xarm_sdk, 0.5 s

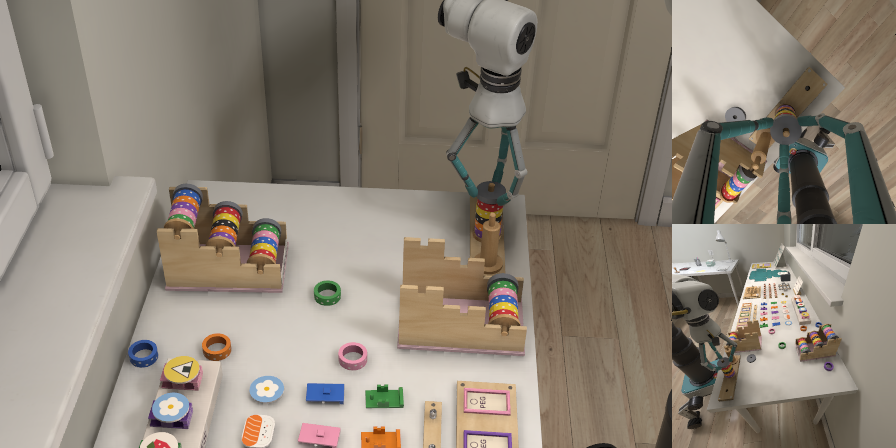R 291 -340 112, 0 0 -100, -100 8 0, 40, tips 0 -24 197, 24 15 199, -23 13 199. Base. Camera 712 891 1115, -10 -76 -64, -99 15 -2
arm.set_servo_cartesian([291.2, -339.8, 111.6, 179.9, 0.0, -94.5])
arm.set_gripper_position(192)
arm.move_thumb(0.0, -23.8, 197.4)
arm.move_index(23.9, 15.3, 198.7)
arm.move_middle(-22.7, 13.4, 198.7)
base.move(0.0, 0.0, 0.0)

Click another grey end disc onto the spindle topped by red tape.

arm.set_servo_cartesian([291.6, -342.5, 122.7, 180.0, 0.7, -96.3])
arm.set_gripper_position(271)
arm.move_thumb(0.0, -36.2, 198.0)
arm.move_index(33.0, 20.1, 198.9)
arm.move_middle(-33.1, 19.3, 198.8)
base.move(-0.1, 0.0, 0.0)
